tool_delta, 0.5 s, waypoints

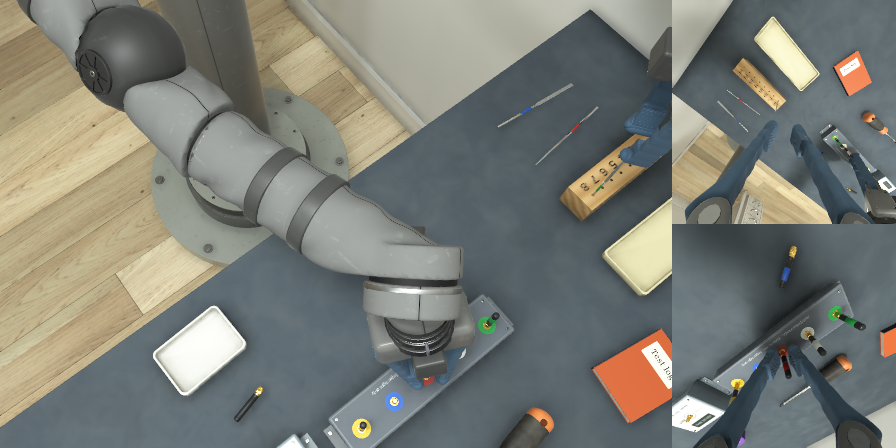R 106 770 119, 17 97 -16, 97 -14 19, 14. L 324 604 337, 0 100 0, -28 0 -96, 22. Camera 821, 0 93 37, 100 0 0

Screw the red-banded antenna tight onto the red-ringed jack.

R500499504500499389486 L500500500
